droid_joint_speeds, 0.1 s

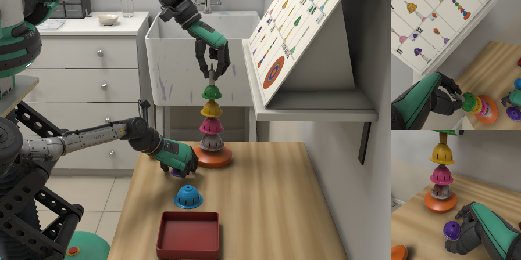R joints 43 45 -68 102 27 -41 75, 502 -73 16, 0 44 -90, 100 -1 0, 38, tips 15 10 124, 15 83 125, 7 43 72, -10 40 62, -21 39 58. L joints 107 27 -100 91 68 -61 57, 587 9 258, 1 0 -100, -96 26 -1, 8, tips 15 -35 125, 24 -59 126, 6 -57 125, -10 -40 61, -21 -40 55. Torso joints 257. Base. Camera 590 -1102 653, -4 89 -45, 100 4 -1

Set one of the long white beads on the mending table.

[0.23, 0.12, -0.03, 0.24, 0.21, -0.22, 0.02, 0.63, 0.000, 0.000, 0.000, -0.002, 0.010, -0.004, 0.000, 0.000, 0.000, 0.000, 0.000, 0.000, 0.000, 0.000, 0.000, 0.21, 0.00, 0.06, -0.03, 0.26, -0.13, -0.13, 1.00, 0.000, 0.000, 0.000, 0.000, 0.000, 0.000, 0.000, 0.000, 0.000, 0.000, 0.000, 0.000, 0.000, 0.000, 0.000, 0.001, 0.000, 0.000, 0.00]
